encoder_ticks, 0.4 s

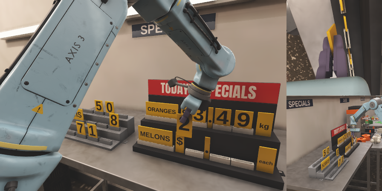R joints 14 29 -14 97 7 83 24, 529 -128 165, 0 42 -91, 100 0 0, 3. Torso joints 496. Base. Camera 30 -233 357, 87 44 -22, 44 -90 -3
2206,2379,1884,3152,2128,2992,2326,3,496,0,0,2048

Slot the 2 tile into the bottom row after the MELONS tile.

2241,2438,1884,3119,2141,2978,2289,0,496,0,0,2048
